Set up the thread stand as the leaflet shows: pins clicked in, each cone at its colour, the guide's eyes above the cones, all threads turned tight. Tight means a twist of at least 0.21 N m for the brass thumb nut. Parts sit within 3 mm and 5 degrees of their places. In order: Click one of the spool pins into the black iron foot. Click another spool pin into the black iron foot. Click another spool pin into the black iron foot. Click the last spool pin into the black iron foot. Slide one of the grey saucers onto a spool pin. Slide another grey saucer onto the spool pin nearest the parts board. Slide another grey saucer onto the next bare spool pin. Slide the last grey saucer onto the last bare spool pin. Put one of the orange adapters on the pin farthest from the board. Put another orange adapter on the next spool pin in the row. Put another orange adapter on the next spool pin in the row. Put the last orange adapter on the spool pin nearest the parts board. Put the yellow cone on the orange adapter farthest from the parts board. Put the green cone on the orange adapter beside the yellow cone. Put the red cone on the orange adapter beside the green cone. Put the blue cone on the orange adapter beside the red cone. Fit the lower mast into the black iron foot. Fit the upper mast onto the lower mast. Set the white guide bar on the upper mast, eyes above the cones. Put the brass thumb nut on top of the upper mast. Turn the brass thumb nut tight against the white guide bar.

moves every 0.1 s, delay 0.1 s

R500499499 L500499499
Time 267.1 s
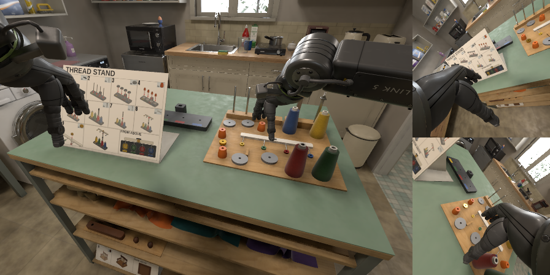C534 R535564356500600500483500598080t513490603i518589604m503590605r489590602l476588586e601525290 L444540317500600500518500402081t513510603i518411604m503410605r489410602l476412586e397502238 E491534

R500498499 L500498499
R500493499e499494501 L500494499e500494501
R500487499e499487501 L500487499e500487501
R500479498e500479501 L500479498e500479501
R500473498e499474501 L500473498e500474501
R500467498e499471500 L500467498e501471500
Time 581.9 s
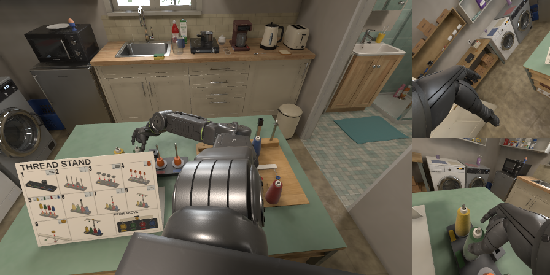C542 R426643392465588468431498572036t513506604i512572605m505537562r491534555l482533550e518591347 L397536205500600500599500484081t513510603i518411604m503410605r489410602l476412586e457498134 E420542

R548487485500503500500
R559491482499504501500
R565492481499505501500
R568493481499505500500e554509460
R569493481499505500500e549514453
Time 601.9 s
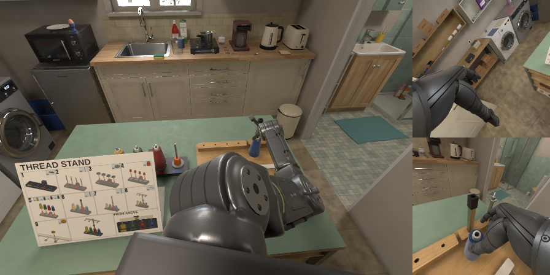C542 R558649419468587539578500563033t512508604i513571606m506536562r492534556l482533550e553605311 L397536205500600500599500484081t513510603i518411604m503410605r489410602l476412586e456498134 E420542

R499513500t500497500i500502500m500500501l500500501
R500514499r500500501l500500501
R500513499
R500512499
R500508499
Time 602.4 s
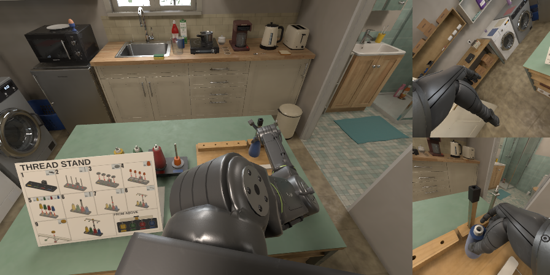C542 R558655419468587539578500563034t512507604i513571606m505536563r492534555l482533550e551606312 L397536205500600500599500484081t513510603i518411604m503410605r489410602l476412586e456498134 E420542

R500506499
hold
hold
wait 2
Rt500506500i500496500
Ri500490500
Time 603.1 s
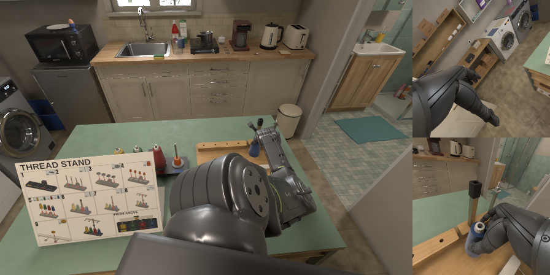C542 R558657419468587539578500563034t512507604i513571606m505536563r492534555l482533550e550607313 L397536205500600500599500484081t513510603i518411604m503410605r489410602l476412586e456498134 E420542

hold
Rt500504500i500496500
Rt500504500i500498500
hold
Rt500500499i500497499
Rt500508499i501488498m500500498r500500499l500500499
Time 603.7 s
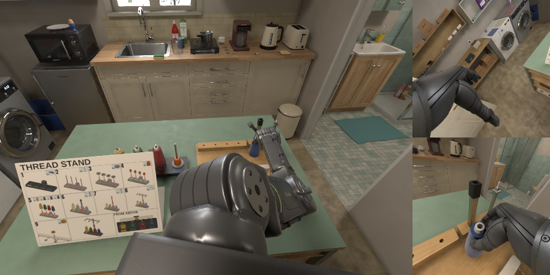C542 R558657419468587539578500563022t513515605i513563606m506536563r492534555l482533550e550607313 L397536205500600500599500484081t513510603i518411604m503410605r489410602l476412586e456498134 E420542

Rt501517497i502481495m500500497r500500497l500500498
Rt502523494i503477493l501500498
Rt502521495i503480494m500500497l501500498
Rt501517496i502482495m500500497r500500498l501500498
R500497499t501513498i502485497r500500498
